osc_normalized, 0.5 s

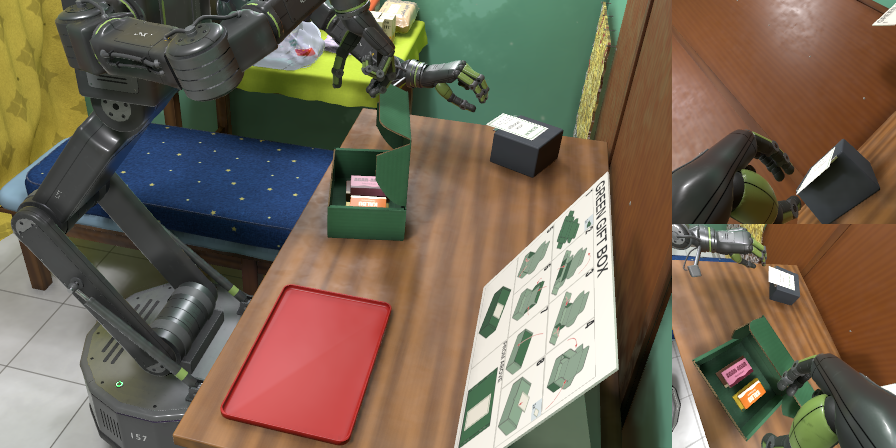R 475 -85 1081, -23 -20 -95, 81 50 -31, 52, tips 15 13 124, 23 80 125, 6 81 126, -10 40 66, -21 39 60. L 664 305 900, 82 -10 -56, -53 24 -81, 24, tips 15 -27 124, 24 -67 125, 6 -67 125, -10 -41 66, -21 -39 60. Base. Camera 762 -1261 1615, -21 79 -57, 96 27 2

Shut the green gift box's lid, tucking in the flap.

[0.550, 0.282, -0.086, -0.027, 0.193, -0.453, -0.10, 0.000, 0.000, 0.000, 0.000, 0.000, 0.000, 0.000, 0.000, 0.000, 0.000, 0.000, 0.000, 0.000, 0.000, 0.000, 0.000, 0.000, 0.000, 0.000, 0.000, 0.000, 0.49, 0.000, 0.000, 0.000, 0.000, 0.000, 0.000, 0.000, 0.000, 0.000, 0.000, 0.000, 0.000, 0.000, 0.000, 0.000, 0.000, 0.000, 0.000]
